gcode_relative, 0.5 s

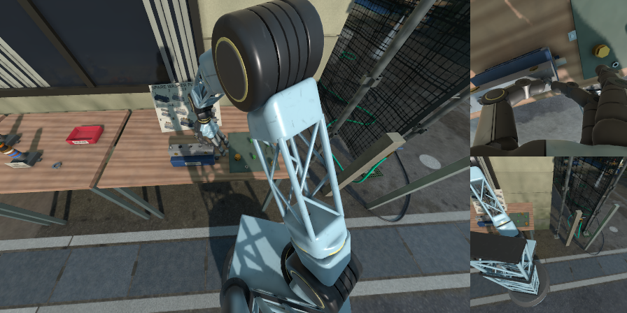R 511 485 956, -1 0 -100, -11 -99 0, 9, tips 0 -19 158, 30 95 176, 0 14 160, -30 96 176. Base. Camera 10 221 1625, 56 13 -82, 23 -97 0

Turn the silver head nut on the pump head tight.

G91 G1 X0.3 Y0.6 Z0.1 A0.3 B0.0 C-3.4 S17.8
M100 (thumb) 0.0 -6.7 1.2
M100 (middle) 0.0 7.7 1.1
M100 (ring) 0.0 1.0 0.5
